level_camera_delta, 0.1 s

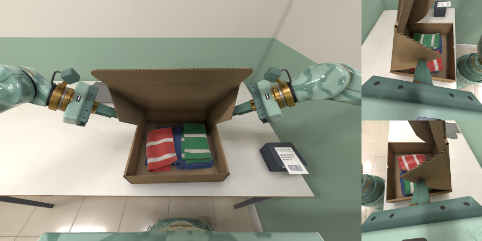R 171 286 286, -71 67 20, -2 -30 95, 0. L -204 284 274, 72 67 21, 2 29 -96, 0. Base. Head 0 49. Camera 566, 0 75 66, 100 0 0

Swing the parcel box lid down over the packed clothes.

R500512490500500500501 L500512490500500500500
